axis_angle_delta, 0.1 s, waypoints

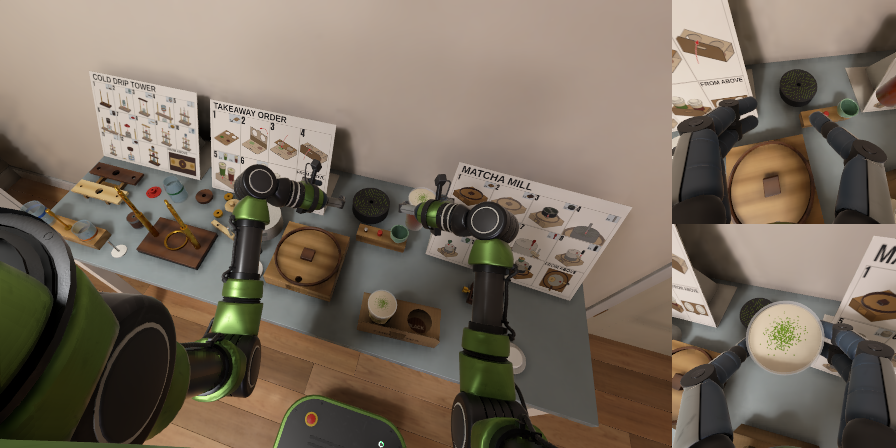R 647 -37 250, 70 24 -67, 32 -95 0, 60, tips 0 -38 145, 12 41 147, -12 39 146. L 622 202 239, 71 -19 -67, -26 -97 0, 57, tips 0 38 145, 12 -37 147, -12 -36 147. Base. Camera 102 21 910, 53 16 -83, 29 -96 0

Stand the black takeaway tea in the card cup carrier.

right position: -7.4 -0.9 0.2; rotation: 0.00 0.01 1.00 10.0; gripper: 4.6; thumb: 0.0 2.0 -0.4; index: 0.0 -1.7 -0.3; middle: 0.0 -1.8 -0.3
left position: 0.0 0.0 0.0; rotation: 0.20 0.17 0.96 0.5; gripper: 5.8; thumb: 0.0 0.1 0.0; index: 0.0 0.0 0.0; middle: 0.0 0.0 0.0
base: 0.0 0.0 0.0
